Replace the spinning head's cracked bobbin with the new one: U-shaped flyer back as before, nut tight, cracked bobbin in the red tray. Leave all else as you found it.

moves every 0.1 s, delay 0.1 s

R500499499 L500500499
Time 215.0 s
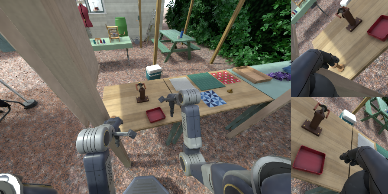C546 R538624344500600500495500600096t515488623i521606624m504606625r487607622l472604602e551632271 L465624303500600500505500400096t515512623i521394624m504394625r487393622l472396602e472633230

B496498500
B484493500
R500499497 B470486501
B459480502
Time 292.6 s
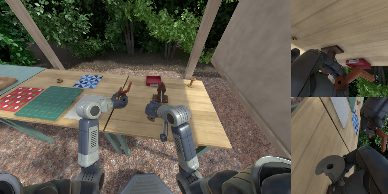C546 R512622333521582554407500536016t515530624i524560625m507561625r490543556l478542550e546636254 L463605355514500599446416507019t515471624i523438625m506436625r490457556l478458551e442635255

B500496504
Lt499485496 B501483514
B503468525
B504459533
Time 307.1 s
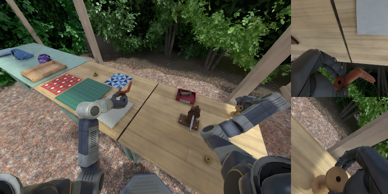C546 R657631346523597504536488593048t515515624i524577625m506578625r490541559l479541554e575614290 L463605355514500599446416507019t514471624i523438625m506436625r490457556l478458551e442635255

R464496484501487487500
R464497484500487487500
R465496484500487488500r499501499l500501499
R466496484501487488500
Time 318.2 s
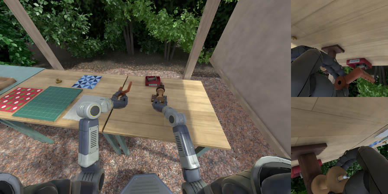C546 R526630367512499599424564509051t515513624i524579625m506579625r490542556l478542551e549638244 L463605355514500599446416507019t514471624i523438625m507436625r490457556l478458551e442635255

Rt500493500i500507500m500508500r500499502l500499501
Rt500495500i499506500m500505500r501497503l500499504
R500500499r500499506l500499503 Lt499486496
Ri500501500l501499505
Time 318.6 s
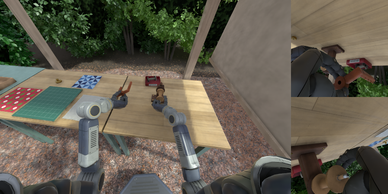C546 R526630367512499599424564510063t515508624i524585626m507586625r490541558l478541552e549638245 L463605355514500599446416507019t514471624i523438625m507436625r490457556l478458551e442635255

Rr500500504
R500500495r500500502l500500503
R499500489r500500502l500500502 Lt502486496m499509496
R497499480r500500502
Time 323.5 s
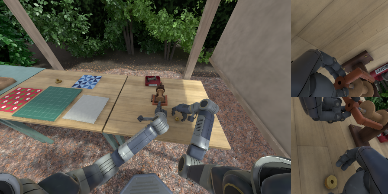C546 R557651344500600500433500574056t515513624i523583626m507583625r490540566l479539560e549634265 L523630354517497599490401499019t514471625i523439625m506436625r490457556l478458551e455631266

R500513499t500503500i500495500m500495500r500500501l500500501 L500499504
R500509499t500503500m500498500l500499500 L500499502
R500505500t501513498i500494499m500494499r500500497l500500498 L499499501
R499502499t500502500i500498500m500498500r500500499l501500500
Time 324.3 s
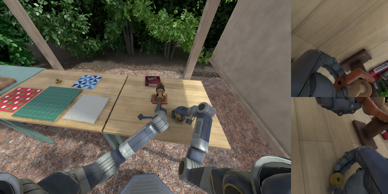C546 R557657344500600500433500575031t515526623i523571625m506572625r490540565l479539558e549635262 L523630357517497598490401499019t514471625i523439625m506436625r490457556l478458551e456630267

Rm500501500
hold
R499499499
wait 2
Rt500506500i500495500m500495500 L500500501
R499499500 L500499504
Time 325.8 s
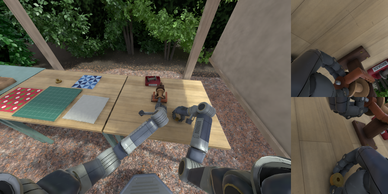C546 R557657344500600500433500575023t515526625i524563626m507565626r490540566l478539559e549635262 L524630363517497598490401499019t514471625i523439625m506436625r490457556l478458551e457628271

Rt502517496i499496498m499492497r500500498l501500498 Lt502481494i499507498m499510496
Rt502519496i499495498m499491497r500500497 Lt503479493i499508497m500511495
Ri499494498l501500497 Lt502484496i499506498m500509497
Ri499493498r500500497 Lt500495499i499502499m500503499
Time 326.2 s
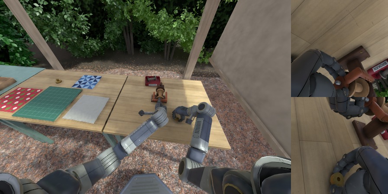C546 R557657344500600500433500575020t515529624i523563625m506564626r490540564l479539558e549635262 L524630363517497598490401499018t515471624i523439625m506436625r490457556l478458551e457628271

Rm500490496r500500497l501500498 Lt500501500i500499500m500499500
Rt501516495i499492498l500500498 Lt500502500i500498500m500498500
Rt501517495r500500497l500500498 Lt500503500i500497500m500497500
Rl500500498 Lt500504500i500496500m500496500
Rt501518495r500501497l500501498 Lt500508500i500490501m500491500r500502504l500502504
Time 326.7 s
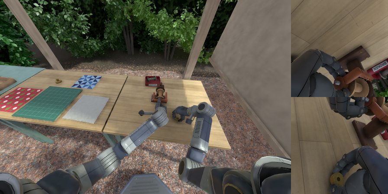C546 R557657344500600500433500575020t515529624i524563625m506564626r490540560l479539555e549635262 L524630363517497598490401499023t514474625i523437625m506434625r490457556l478458551e457628271

Rt501518494i499492497l500501498 Lm500493500r500501503l500501503
Rt501519494m500489496r500501498l500501498 Lt500504500i500493500r500502507l501502506
Rr500501498 Li500497500r500501504
Rl500501499 Lt501500500r500500504l500500503
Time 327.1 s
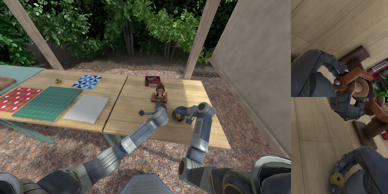C546 R557657344500600500433500575020t515529624i524563625m506564626r490541558l479541552e549635262 L524630363517497598490401499039t514481625i523427626m506426625r490458560l478460554e457628271

Ri498492497m499488495r499501499l500501499 Lr500500502l500500502
Rt501520493i498491497r499502499 L499500498r500500502
R499496499 L499499494r500500502
R499492499t501521493 L498499488r500500502l501500501
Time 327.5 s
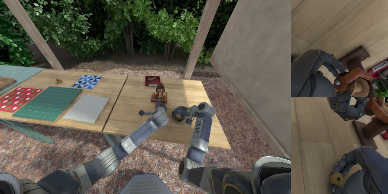C546 R557657344500600500433500575020t515529624i524563625m507564626r490542556l478542551e549635262 L524630363517497598490401499040t515481625i523426626m506426625r490459564l478461558e457628271

R499486499500499499500 L496499480500500499500r500501501
R498482499501498498500 L492497475500500498500r500501501
R495482500503496496500 L482493478500500497500
R492486500505494493500 L472489484499499495500
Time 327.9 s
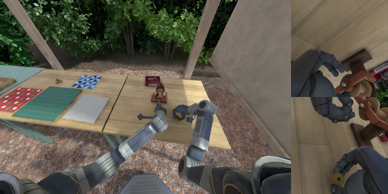C546 R557652344501600501432500574020t515529624i524563625m506564626r490543556l478542551e549634264 L522630355517497598488401499040t515481625i523426626m506426625r490460566l479461559e455631266

R489490500506492490500 L462485493498499492500
R488493500507490488500 L455482499498499490500
R488494501508489488500 L452480501498499490500
R488494500508489489500 L452480501498500490500
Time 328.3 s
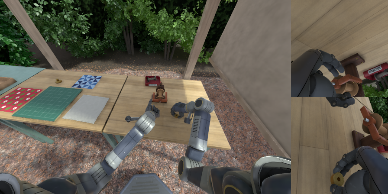C546 R554647345515598510424504565020t515529624i524563625m506564626r490543556l478542551e548634263 L506623352516498599477403502040t515481625i523426626m506426625r490460566l479461559e448635256

R489494500507489488500 L452480501498499490500
R489495500507489488500 L452480501498499490500
R489495500508490488500 L452480501499499490500
R489494500508490488500 L453481501499499490500
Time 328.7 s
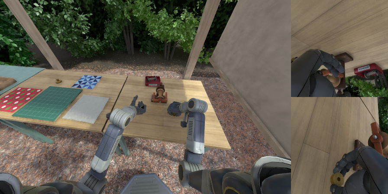C546 R549645346529592525415512552020t515529624i524563625m506564626r490543556l478542551e548635260 L485615353515499599462407505040t515481625i523426626m506426625r490460566l479461559e444636251

R488494500507489488500 L455482501498499491500
R489495500507489489500 L459483501498499491500
R490495500508489489500 L470487501499500493500
R490495500508489488500 L482492500499500496500
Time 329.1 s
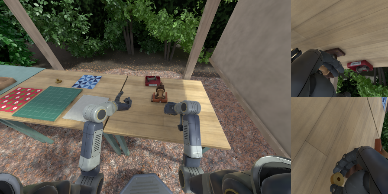C546 R545642347540582541411523540020t515529624i524563625m506564626r490543556l478542551e548636257 L465607353514499599449414507040t515481625i523426626m506426625r490460566l479461559e441636252

R490495500508489488500 L491495499
R490495499507489488500 L498498499
R490495500507490488500
R490495500508490489500
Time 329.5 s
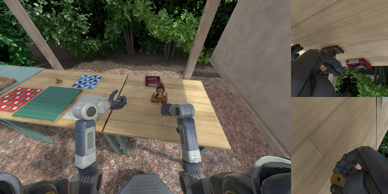C546 R541640348545568557411536528020t515529624i524563625m506564626r490543556l478542551e549637253 L460605353514500599446416507040t515481625i523426626m506426625r490460566l479461559e440635254

R491496500508489489500
R491496500507489488500
R491496500507489488500
R491495500508489488500m499487494
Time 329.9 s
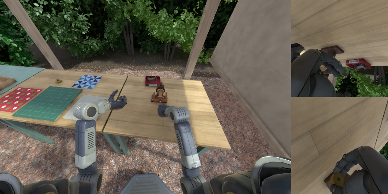C546 R536637349545551573416551517020t515529624i524563625m506564626r490543556l478542551e549637248 L460605354514500599446416507040t515481625i523426626m506426625r490460566l479461559e440635254

R491495500508490488500
R491495500508490488500
R491496501508489489500
R491496501507489489500
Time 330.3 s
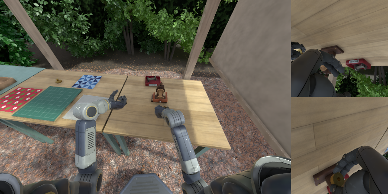C546 R532635350541535584423563512020t515529624i523563625m506564625r490543556l478542551e550638245 L460605354514500599446416507040t515481625i523426626m506426625r490460566l479461559e440635254

R492495501507489488500
R492496500508489488500
R492496500508490488500
R492495501507490488500
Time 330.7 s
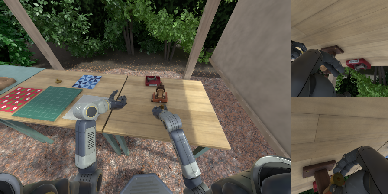C546 R528633351531518593434575507020t515529624i523563625m506564625r490543556l478542551e551638241 L460605354514500599446416507040t515481625i523426626m506426625r490460566l479461559e440635254

R492496501507490489500
R494496501507490490500
R496497500505493492500
R497497500502496491500
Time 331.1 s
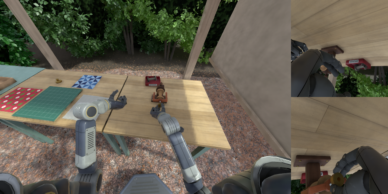C546 R524630352517503598447584507020t515529624i523563625m506564625r490543556l478542551e552638238 L460605354514500599446416507040t515481625i523426626m506426625r490460566l479461559e440635254

R498499500498497475500
R500500500495499457500
R500499500493500449500
R500498499493501451500
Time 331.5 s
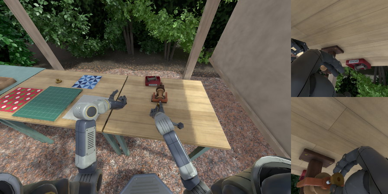C546 R523630353513500599483598502020t515529624i523563625m506564625r490543556l478542551e551638244 L460605354514500599446416507040t515481625i523426626m506426625r490460566l479461559e440635254

R500498498496501470500
hold
R501499499
hold
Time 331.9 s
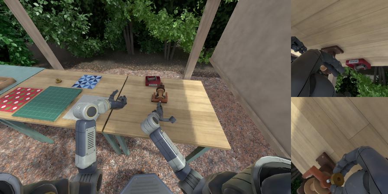C546 R523630352513500599529596496020t515529624i523563625m506564625r490543556l478542551e548637251 L460605353514500599446416507040t515481625i523426626m506426625r490460566l479461559e440635254

Rt500521493
hold
hold
R501500499 L501500500
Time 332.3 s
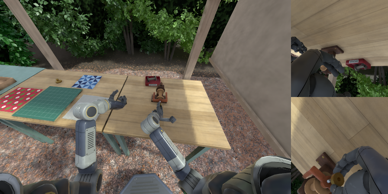C546 R523630353514500599529596496020t514529624i523562625m506564625r490543556l478542551e548637252 L460605354514500599446416507040t515481625i523426626m506426625r490460566l479461559e440635254

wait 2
L500499499
hold
R501499500
R502499502
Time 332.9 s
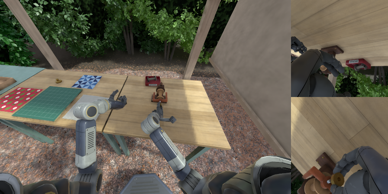C546 R523630353514500599529596496020t514529624i523562625m506564625r490543556l478542551e548637252 L460605354514500599446416507040t515481625i523426626m506426625r490460566l479461559e440635254

R503499505499499500500
R504499506498499500500
R504498506498499500500
R502499505
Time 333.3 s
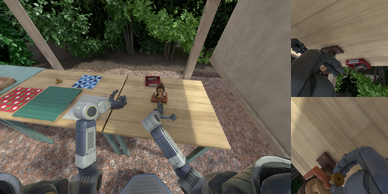C546 R525630355513502599529596494020t514529624i523562625m506564625r490543556l478542551e548637253 L460605354514500599446416507040t515481625i523426626m506426625r490460566l479461559e440635254

R501499504499500500500
R501499502
hold
R500500500
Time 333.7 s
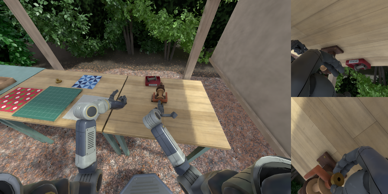C546 R525630357512504599529596493020t514529624i523562625m506564625r490543556l478542551e547636255 L460605354514500599446416507040t515481625i523426626m506426625r490460566l479461559e440635254

hold
hold
hold
R500500500
R501500501501500504500
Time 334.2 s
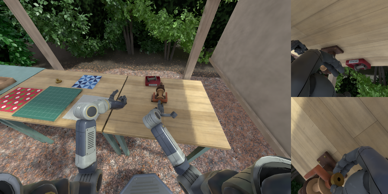C546 R525630357513503599529596493020t514529624i523562625m506564625r490543556l478542551e547636255 L460605354514500599446416507040t515481625i523426626m506426625r490460566l479461559e440635254

R501500501503500522500
R501501501505500542500
R500502501507499552500
R500502501508499553500
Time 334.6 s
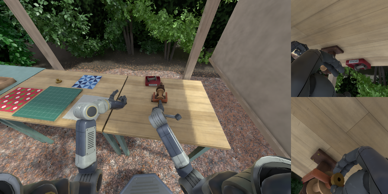C546 R525630358512503599497600497020t514528624i523562625m506564625r490543556l478542551e549637251 L460605354514500599446416507040t515481625i523426626m506426625r490460566l479461559e440635254

R499501501507500551500
R499500501506500548500t503522494m500488495
R500500501505500533500
hold
